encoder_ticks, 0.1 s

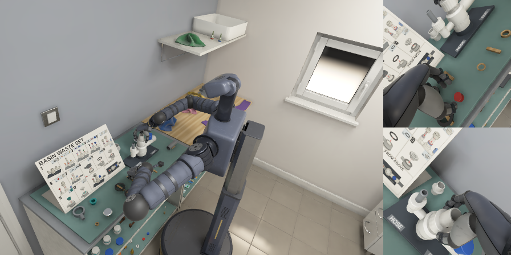R joints 70 31 -84 111 37 -82 76, 524 -51 156, 0 0 -100, 99 10 0, 45, tips 14 16 124, 24 77 125, 6 76 125, -10 42 56, -22 42 51. L joints 61 68 -97 131 26 -47 56, 397 188 74, 0 0 -100, -87 50 0, 39, tips 15 -20 124, 24 -74 125, 6 -74 126, -10 -40 66, -21 -39 59. Torso joints 724. Base. Camera -96 983 1131, 23 -79 -57, -92 -37 14
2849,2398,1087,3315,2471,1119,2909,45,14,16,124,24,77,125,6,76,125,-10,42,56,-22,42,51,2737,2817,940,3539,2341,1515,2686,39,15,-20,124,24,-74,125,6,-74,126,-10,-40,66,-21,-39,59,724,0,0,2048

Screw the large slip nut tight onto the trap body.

2833,2291,1102,3256,2440,890,3171,30,19,34,121,23,68,123,6,68,123,-11,42,56,-21,41,51,2737,2818,940,3537,2342,1519,2685,39,15,-20,124,24,-73,125,6,-74,126,-10,-40,66,-21,-39,59,724,0,0,2048
